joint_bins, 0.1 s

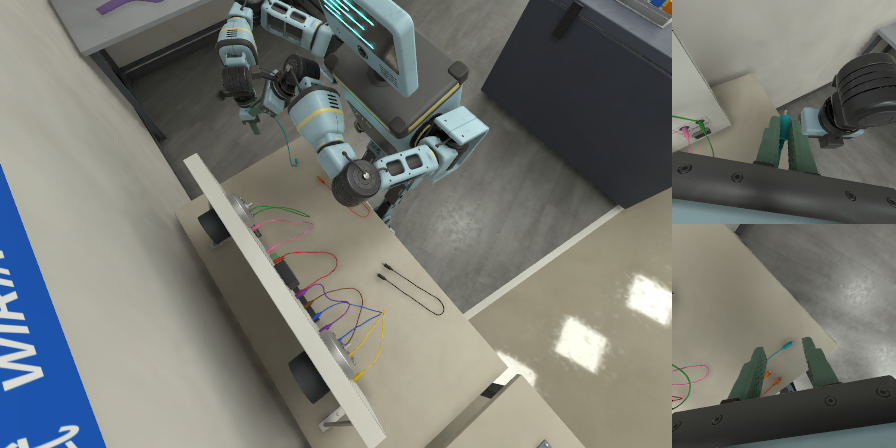R joints 141 59 -113 120 106 -86 89, 413 -279 241, -3 1 -100, -54 -84 1, 44. L joints 127 0 -70 101 66 -83 61, 434 -167 432, 56 -49 -67, -66 -75 -1, 11. Torso joints 446. Base. Camera 624 494 1133, -22 -30 -93, -80 60 -1

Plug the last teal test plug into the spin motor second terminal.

126 127 127 122 137 130 133 101 138 123 133 121 133 116 136 0 128 128 128 128
